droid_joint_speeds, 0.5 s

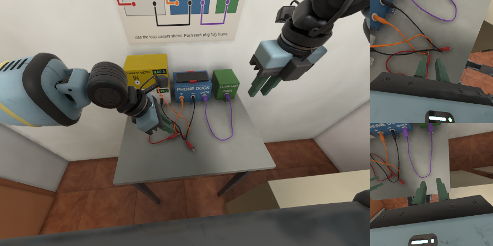R joints 152 51 -100 116 -76 89 -122, 475 -226 205, 18 1 -98, 10 -100 0, 26. L joints 125 36 -94 115 90 -57 2, 473 23 82, 11 -50 -86, -98 -21 0, 22. Torso joints 331. Base. Head -5 52. Camera 213 -7 424, 61 -5 -79, -9 -100 0

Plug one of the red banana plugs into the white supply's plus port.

[0.00, 0.00, 0.00, 0.00, 0.00, 0.00, 0.00, 0.77, -0.09, -0.01, -0.06, 0.07, -0.34, 0.10, 0.40, 0.80, 0.000, 0.000, 0.000, 0.000, 0.00, 0.00]
